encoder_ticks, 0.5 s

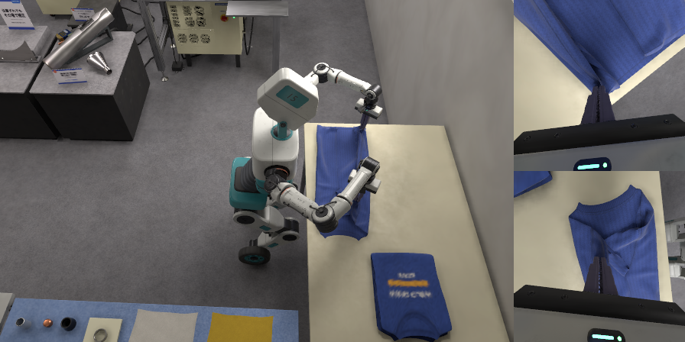R joints 127 48 -108 105 -65 94 -9, 425 -231 926, 1 0 -100, -88 47 0, 3. L joints 102 44 -93 84 -82 97 -85, 522 263 858, 0 0 -100, -81 58 0, 3. Torso joints 204. Base. Camera 23 -1128 2446, -4 56 -83, 100 3 -2
3488,2598,819,3238,1310,3114,1946,3,3213,2546,990,3003,1119,3147,1078,3,204,0,0,2048

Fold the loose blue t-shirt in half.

3505,2634,775,3343,1301,3061,2124,5,3216,2564,975,3039,1122,3129,885,5,204,0,0,2048
